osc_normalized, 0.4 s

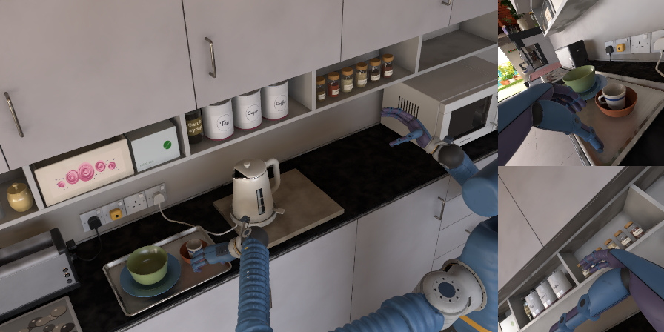R 583 -45 1230, 41 89 17, 80 -45 41, 116, tips 15 -27 139, 23 111 142, 6 111 142, -11 111 137. L 649 653 914, 47 7 -88, -25 -94 -21, 71, tips 15 2 143, 23 -84 142, 6 -84 142, -10 -84 137. Camera -547 1109 2210, 72 -38 -58, -50 -86 -6

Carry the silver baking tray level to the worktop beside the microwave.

[0.043, 0.326, -0.135, -0.252, -0.121, 0.129, -0.65, 0.001, 0.079, 0.019, 0.000, -0.085, 0.000, 0.000, -0.090, 0.000, 0.000, -0.091, 0.000, -0.124, -0.072, -0.111, 0.000, 0.000, 0.000, -0.21, 0.000, 0.000, 0.000, 0.000, 0.000, 0.000, 0.000, 0.000, 0.000, 0.000, 0.000, 0.000]
